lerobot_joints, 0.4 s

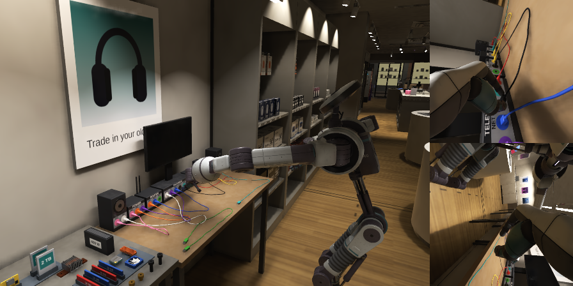R joints 98 104 -101 129 149 -47 -151, 417 -342 138, 61 44 -66, -50 86 11, 16, tips 21 33 153, 23 84 155, 9 54 92. L joints 109 37 -117 63 -2 22 38, 981 221 59, 71 -6 -70, -4 99 -12, 6, tips 18 -39 153, 24 -74 155, 9 -56 78. Torso joints 487. Base. Camera -138 1760 835, 49 -84 -24, -86 -50 1
{"right_j1.pos": 97.7, "right_j2.pos": 104.3, "right_j3.pos": -101.1, "right_j4.pos": 128.6, "right_j5.pos": 148.7, "right_j6.pos": -47.0, "right_j7.pos": -151.2, "right_grip.pos": 13, "right_thumb_x.pos": 21.0, "right_thumb_y.pos": 32.6, "right_thumb_z.pos": 153.1, "right_index_x.pos": 23.2, "right_index_y.pos": 83.6, "right_index_z.pos": 154.5, "right_middle_x.pos": 8.8, "right_middle_y.pos": 54.2, "right_middle_z.pos": 92.4, "left_j1.pos": 109.0, "left_j2.pos": 37.4, "left_j3.pos": -116.6, "left_j4.pos": 62.8, "left_j5.pos": -1.8, "left_j6.pos": 21.7, "left_j7.pos": 38.4, "left_grip.pos": 5, "left_thumb_x.pos": 17.8, "left_thumb_y.pos": -38.5, "left_thumb_z.pos": 153.3, "left_index_x.pos": 24.4, "left_index_y.pos": -74.4, "left_index_z.pos": 155.4, "left_middle_x.pos": 8.6, "left_middle_y.pos": -55.9, "left_middle_z.pos": 78.4, "t1.pos": 487.1, "forward.pos": 0.0, "left.pos": 0.0, "turn_left.pos": 0.0}

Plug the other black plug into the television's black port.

{"right_j1.pos": 97.7, "right_j2.pos": 104.2, "right_j3.pos": -101.1, "right_j4.pos": 128.6, "right_j5.pos": 148.7, "right_j6.pos": -47.0, "right_j7.pos": -151.2, "right_grip.pos": 14, "right_thumb_x.pos": 21.3, "right_thumb_y.pos": 32.3, "right_thumb_z.pos": 153.1, "right_index_x.pos": 23.2, "right_index_y.pos": 83.6, "right_index_z.pos": 154.5, "right_middle_x.pos": 8.8, "right_middle_y.pos": 54.2, "right_middle_z.pos": 92.6, "left_j1.pos": 108.5, "left_j2.pos": 36.6, "left_j3.pos": -116.3, "left_j4.pos": 60.8, "left_j5.pos": -1.1, "left_j6.pos": 23.6, "left_j7.pos": 39.2, "left_grip.pos": 0, "left_thumb_x.pos": 19.8, "left_thumb_y.pos": -47.8, "left_thumb_z.pos": 151.2, "left_index_x.pos": 25.3, "left_index_y.pos": -64.0, "left_index_z.pos": 152.4, "left_middle_x.pos": 8.6, "left_middle_y.pos": -55.5, "left_middle_z.pos": 78.1, "t1.pos": 487.1, "forward.pos": 0.0, "left.pos": 0.0, "turn_left.pos": 0.0}
